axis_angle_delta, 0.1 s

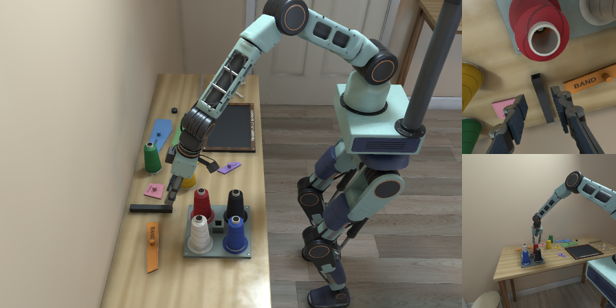R 629 282 83, 34 0 -94, 1 100 0, 40. Base. Camera 446 1174 1057, 1 -74 -67, -100 -1 1

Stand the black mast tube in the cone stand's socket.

position: 0.4 0.1 -2.6; rotation: -0.06 -0.63 0.77 0.7
